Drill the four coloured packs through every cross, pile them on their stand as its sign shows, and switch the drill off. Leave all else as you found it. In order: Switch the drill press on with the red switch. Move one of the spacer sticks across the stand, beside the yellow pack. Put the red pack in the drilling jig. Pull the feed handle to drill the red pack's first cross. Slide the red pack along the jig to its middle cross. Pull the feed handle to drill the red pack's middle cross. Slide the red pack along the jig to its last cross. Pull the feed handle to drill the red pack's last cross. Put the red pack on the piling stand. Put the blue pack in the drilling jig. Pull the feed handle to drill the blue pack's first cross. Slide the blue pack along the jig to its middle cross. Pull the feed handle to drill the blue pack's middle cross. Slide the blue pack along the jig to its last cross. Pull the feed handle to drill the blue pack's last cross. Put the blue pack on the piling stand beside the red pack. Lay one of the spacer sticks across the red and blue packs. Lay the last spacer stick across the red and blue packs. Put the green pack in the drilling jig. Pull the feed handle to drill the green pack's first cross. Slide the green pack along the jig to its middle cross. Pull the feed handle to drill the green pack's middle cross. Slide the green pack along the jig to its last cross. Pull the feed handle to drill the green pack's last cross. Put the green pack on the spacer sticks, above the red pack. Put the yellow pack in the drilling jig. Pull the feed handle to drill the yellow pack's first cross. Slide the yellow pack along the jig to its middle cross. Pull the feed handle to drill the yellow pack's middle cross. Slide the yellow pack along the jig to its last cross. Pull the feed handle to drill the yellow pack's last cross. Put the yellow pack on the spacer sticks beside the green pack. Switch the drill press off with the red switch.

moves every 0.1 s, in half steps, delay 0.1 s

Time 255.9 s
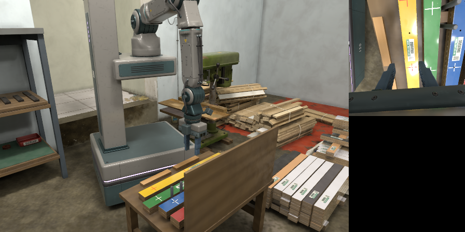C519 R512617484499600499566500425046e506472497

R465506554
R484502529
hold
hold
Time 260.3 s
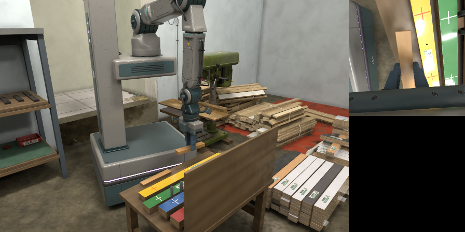C519 R515620494500600500547500412024e512473500

R541496471500540500500
R541498471500540500500
R541500471500540500500
R541500471500540500500
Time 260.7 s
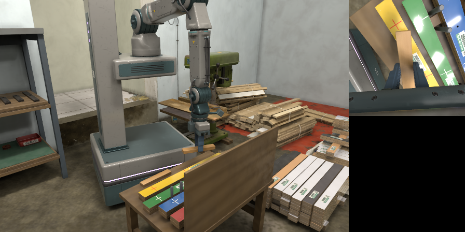C519 R523619489500600500524500403024e514474502

R541498471500540500500
R541498471500540500500e530510520
R540500473500542500500e530514520
R541500471499540498500
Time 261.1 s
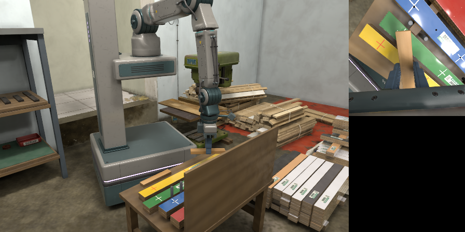C519 R531619483500600500495500400024e519476504

R541498471499540498500
R540498470500540500500
R541500474500540500500
R540498473498540501500
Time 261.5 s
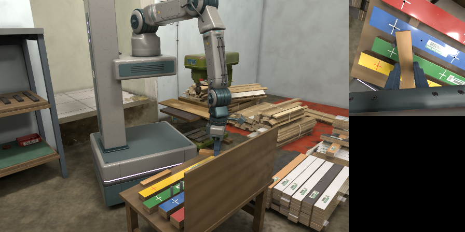C519 R540618477500600500466500406024e524479508

R541498471498542501500
R541498471500540500500
R541500471499540498500
R540498473499540498500
